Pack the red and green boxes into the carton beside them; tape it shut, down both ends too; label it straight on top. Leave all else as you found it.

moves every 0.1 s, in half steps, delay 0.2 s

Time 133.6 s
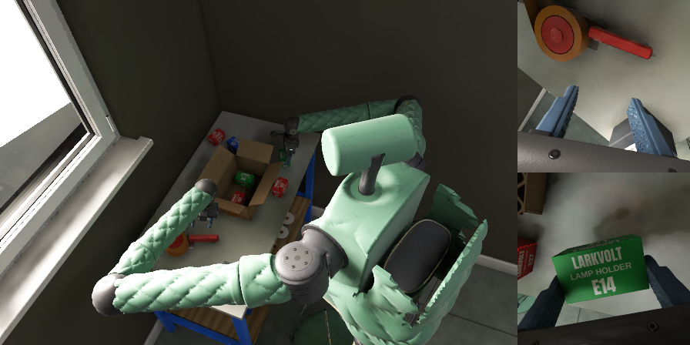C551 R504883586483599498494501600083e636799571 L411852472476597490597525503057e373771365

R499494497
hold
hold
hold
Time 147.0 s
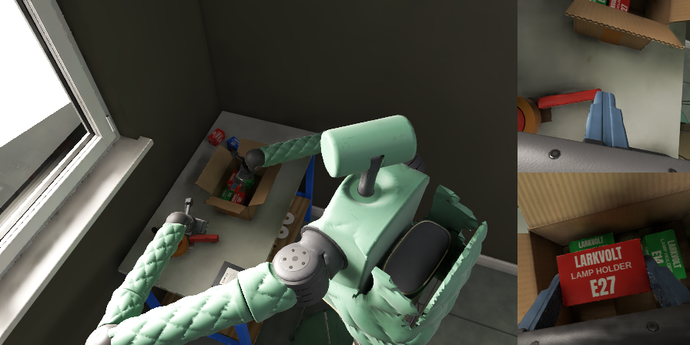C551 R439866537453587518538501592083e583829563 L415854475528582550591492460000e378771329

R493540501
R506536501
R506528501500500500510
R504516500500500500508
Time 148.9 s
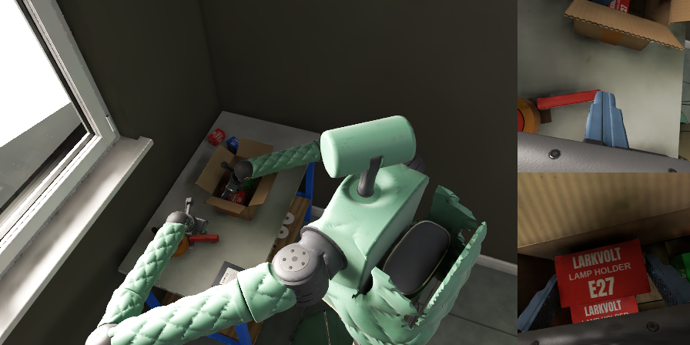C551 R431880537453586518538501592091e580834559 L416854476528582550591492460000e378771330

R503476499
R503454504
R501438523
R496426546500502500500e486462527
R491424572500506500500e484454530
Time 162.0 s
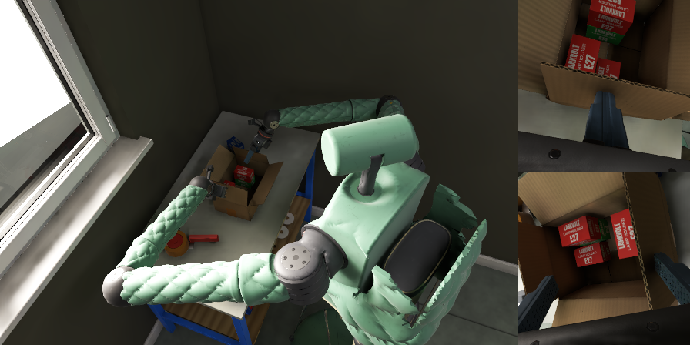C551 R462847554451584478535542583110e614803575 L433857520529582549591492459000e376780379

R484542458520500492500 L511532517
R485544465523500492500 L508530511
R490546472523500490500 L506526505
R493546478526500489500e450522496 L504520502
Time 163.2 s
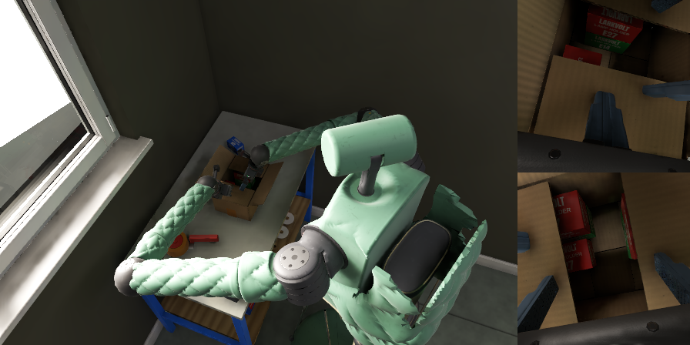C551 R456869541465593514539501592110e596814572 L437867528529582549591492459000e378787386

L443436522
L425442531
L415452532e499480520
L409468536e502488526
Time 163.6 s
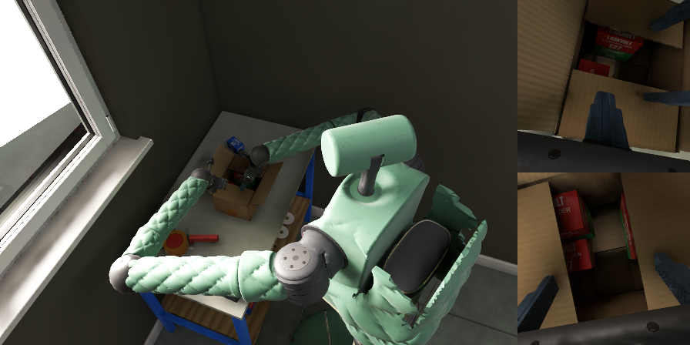C551 R456869541465593514539500592110e595814572 L428855532529582549591492459000e376779386

L405482538e507502531
L409496536e510514537
L414506534
L441528521
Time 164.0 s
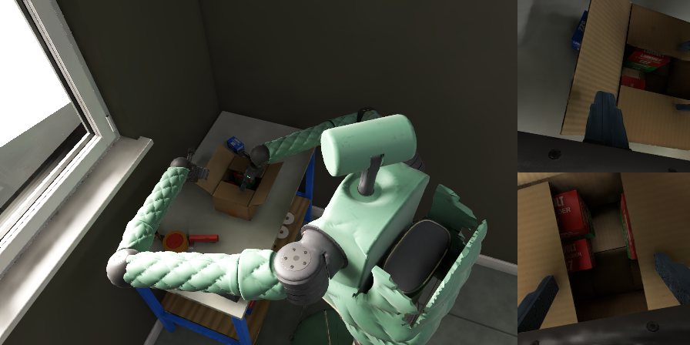C551 R456868541465593514539500592110e596814572 L407850540530582549591492459000e377777390

L475548509
L505548496
L522530489e508518511
L531500485
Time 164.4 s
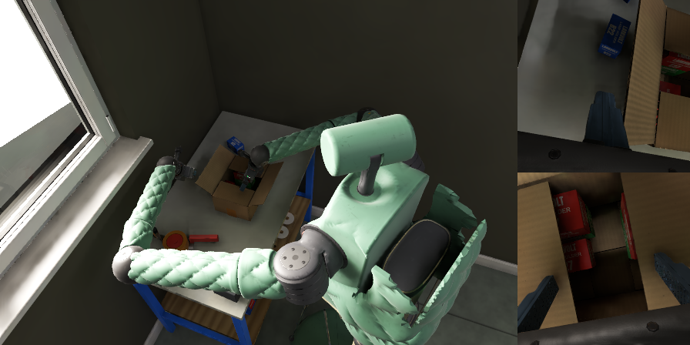C551 R456869541465593514539501592110e596814572 L397858545530582549591492459000e379783393

L532476483
L534466482
L536470483
L542476481
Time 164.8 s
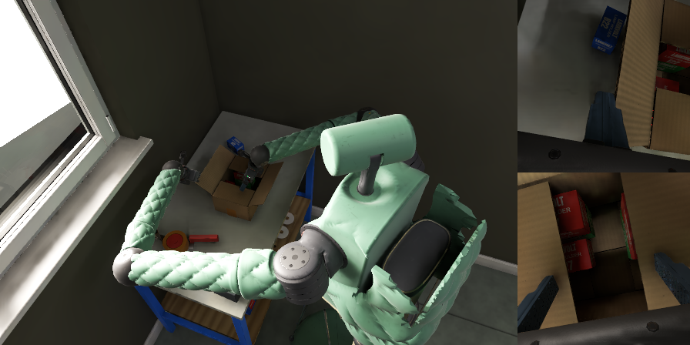C551 R456869541465593514539501592110e596813572 L403857542529582550591492460000e377780391

L546482481
L549490480e500496504
L550492479
L548492478
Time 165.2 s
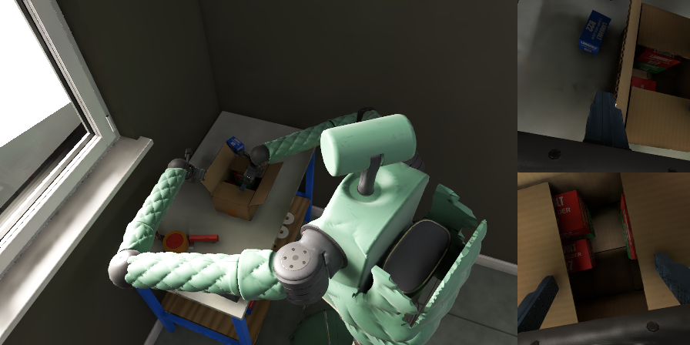C551 R456869541465593514539500592110e596813572 L411852538529582550591492460000e376778388

L547496480
L547502480
L547508480
L544514480e503508511
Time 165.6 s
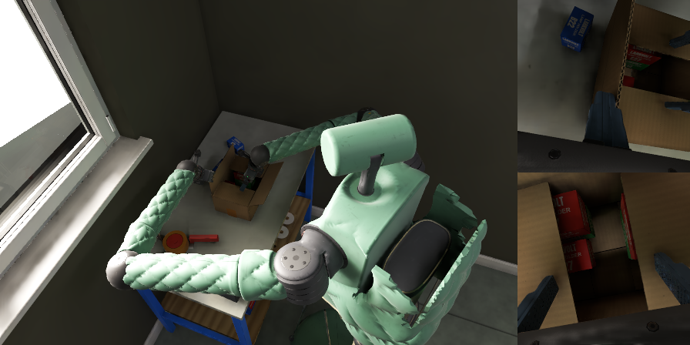C551 R456869541465593514539500592110e596813572 L421851534529582550591492460000e376777386

L541518483e505514512
L538526484e507524508
L533532485e508526511
L529540488
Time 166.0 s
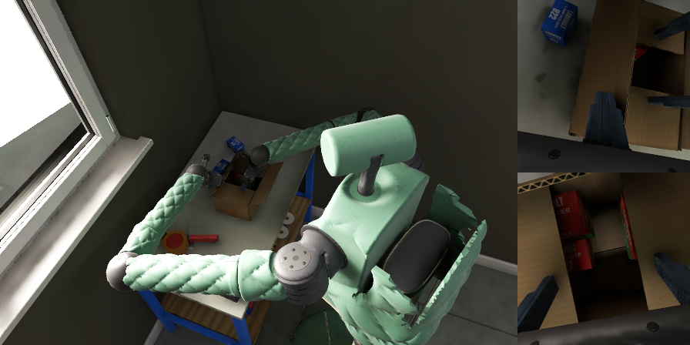C551 R456869541465593514539500592110e596814572 L430855531529582550591493459000e376779386

L523544490
L514538494
L506532497
L504526497
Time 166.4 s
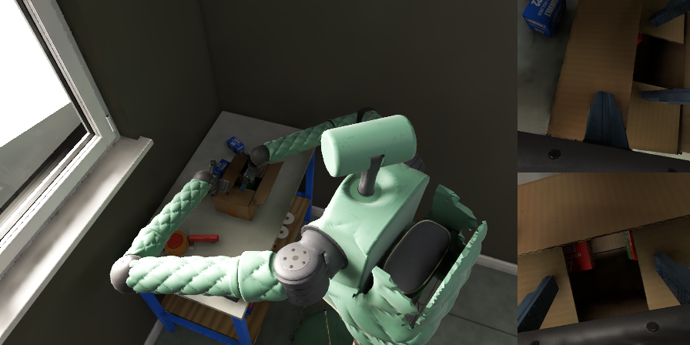C551 R456869541465593514539500592110e595814572 L435863529529582550591492459000e378784386

L504520497
L501512498
hold
hold
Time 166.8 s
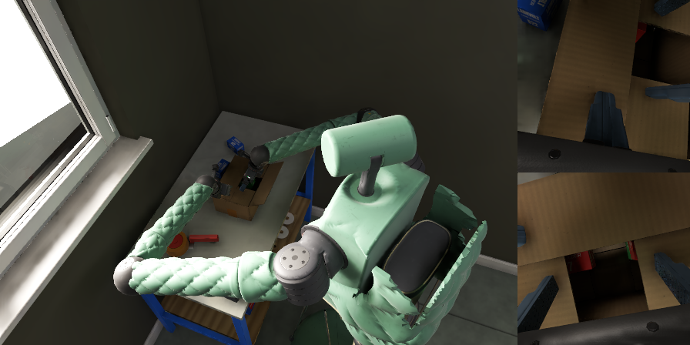C551 R456869541465593514539500592110e595814572 L435867528529582550591492459000e378786387

hold
hold
R503500499
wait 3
R509478496
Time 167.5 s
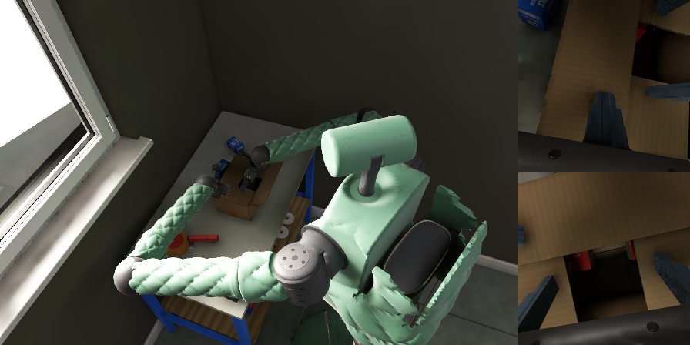C551 R456869541465593514539500592110e596814572 L435867528529581550591492459000e378786387

R518456491500498500460
R524444484501488507460
R527448478501476514460
R531450476503464520466e557462512
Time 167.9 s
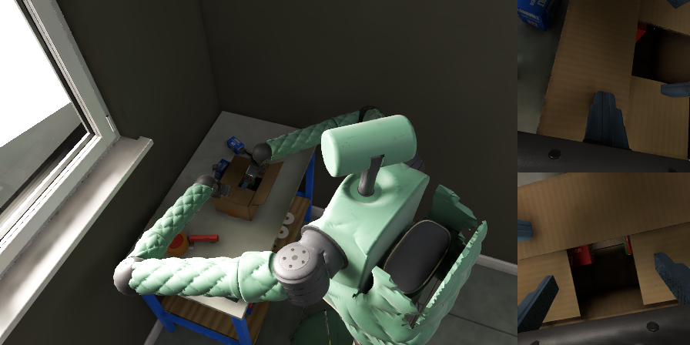C551 R460862540463592513535501594089e600811574 L435867528530581550591492459000e378786387

R533456472504458522500
R536462469506456523500
R541468465507456526500
R549478463508458527500
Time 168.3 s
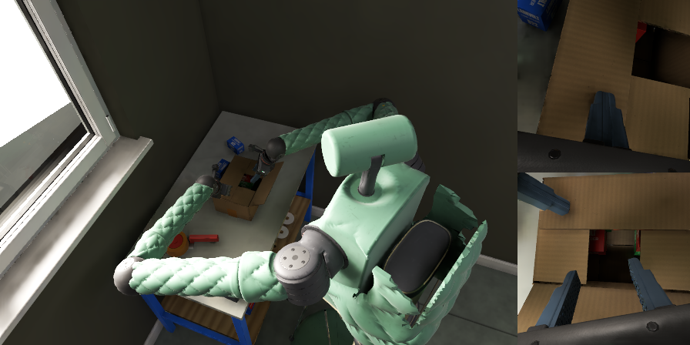C551 R467853534446584502506501600055e615802575 L435867528529582550591492459000e378786387

R558486458509460530500
R561490457511462531500
R558496458512464529500
R538516470508474520500
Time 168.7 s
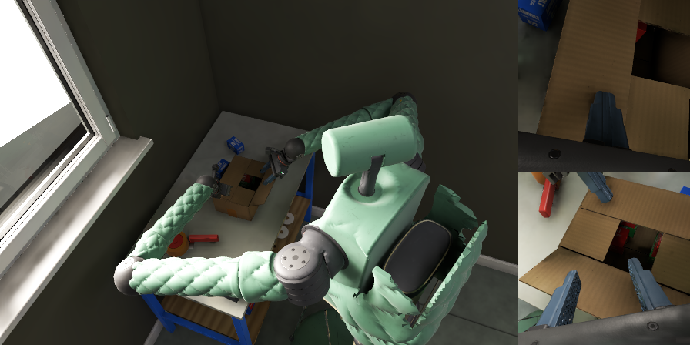C551 R479849526430571489476491597055e636794573 L435867528529582550591492459000e378786387

R516534486504484514500
R493542496502492505500
R480540503
R470518509500500500500
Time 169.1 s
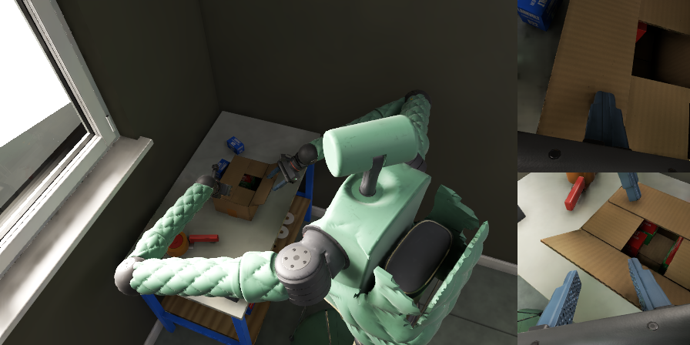C551 R484855523425563482464484592055e642793570 L435867528529582550591492459000e378787387

R466490514e461504514
R458478516
R455474517 L504508497
R455476517504504497500
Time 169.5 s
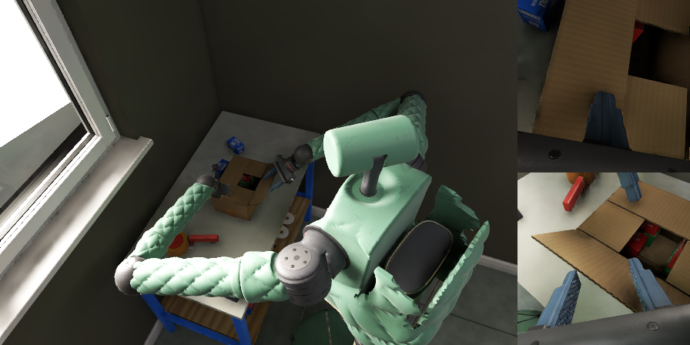C551 R478854525425563480463485591056e637793573 L435867529529582550591493459000e378786387

R450480517503504495500
R450490519500504491500
R450496517498504490500
R456492515498502490500
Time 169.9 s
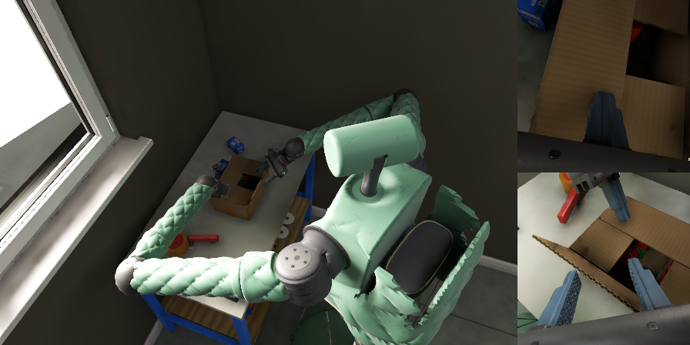C551 R469850529427565479462487592055e628794576 L435867529529582550591492459000e378787387

R459498514498502490500
R459506514498502490500
R459512513496502491523
R462520512495508493500
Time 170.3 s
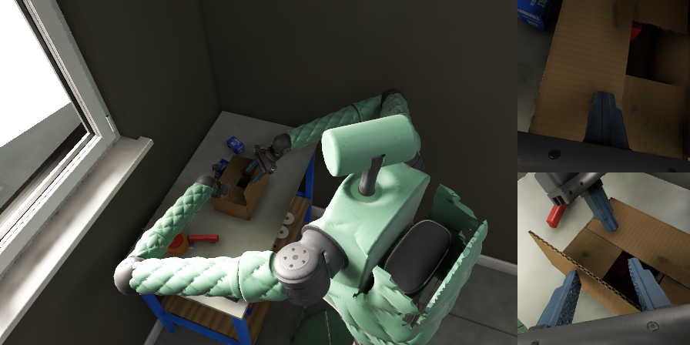C551 R459851533432570478462492592055e617795578 L435867529529581550591492459000e378786387

R463526510493516496500
R468530510493520501500
R472532510494520503500e473532490
R477534506495522506500e482542484
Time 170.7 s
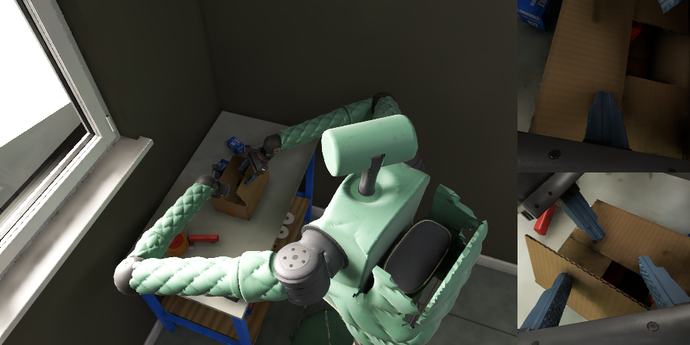C551 R451856536432571481471498596078e610800577 L435867529529582550591492459000e378786387

R479538498495522509500e488556476
R484536492498518508500e490552477
R489530492501512507500e490540481
R489522494e489530487
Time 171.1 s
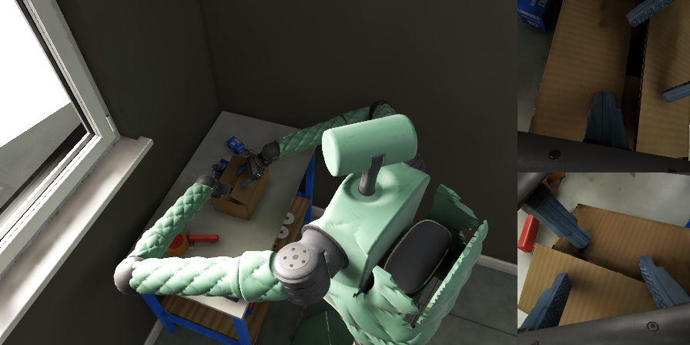C551 R447864537427567488485501599078e609809573 L435867529529582550591492459000e378786387

R493518496e486520493
R496510495e486510497
hold
hold
